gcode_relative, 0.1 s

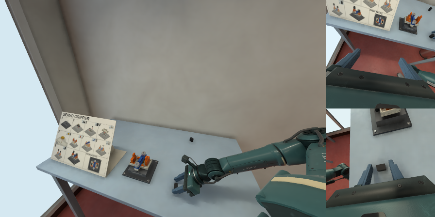R 373 -256 831, 46 49 -74, 73 -69 0, 46. L 439 270 981, 51 -52 -69, -71 -71 0, 110. Base. Camera 111 -44 1360, 81 -44 -39, -48 -88 0

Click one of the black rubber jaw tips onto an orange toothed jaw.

T1 G91 G1 X0.2 Y0.5 Z-1.1
